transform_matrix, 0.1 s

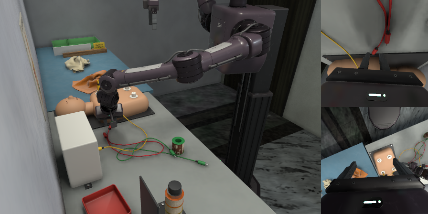R 400 -192 1216, 0 0 -100, 0 100 0, 110. L 642 98 845, 5 -50 -86, 100 9 0, 27. Base. Camera 581 1054 1448, -15 -86 -49, -98 17 1
right matrix: -1.000 0.000 -0.001 0.400 0.000 1.000 0.001 -0.192 0.001 0.001 -1.000 1.216; gripper: 0.110
left matrix: -0.077 0.996 0.046 0.642 0.861 0.089 -0.500 0.098 -0.502 0.001 -0.865 0.845; gripper: 0.027
base: 0.000 0.000 0.000

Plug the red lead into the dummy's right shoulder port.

right matrix: -1.000 0.000 -0.001 0.400 0.000 1.000 0.002 -0.192 0.001 0.002 -1.000 1.216
left matrix: -0.077 0.996 0.045 0.643 0.862 0.089 -0.499 0.091 -0.501 0.001 -0.865 0.832
